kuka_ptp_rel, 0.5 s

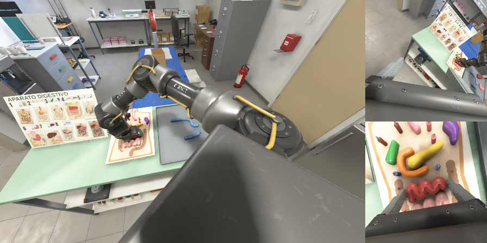R joints 92 10 -124 85 -65 -16 24, 602 -186 876, 30 -23 -93, -62 -79 -1, 104. L joints 62 115 -43 143 -43 8 -43, 375 432 1214, 72 -30 -63, -13 -95 29, 110. Torso joints 793. Base. Head -50 49. Camera 100 -60 1486, 42 -51 -75, -77 -64 0

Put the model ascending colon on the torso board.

R: PTP_REL {A1 4.60, A2 4.13, A3 1.09, A4 9.79, A5 -1.78, A6 -1.62, A7 -0.43}
L: PTP_REL {A1 -0.01, A2 0.03, A3 0.18, A4 0.16, A5 -0.05, A6 -0.03, A7 0.18}
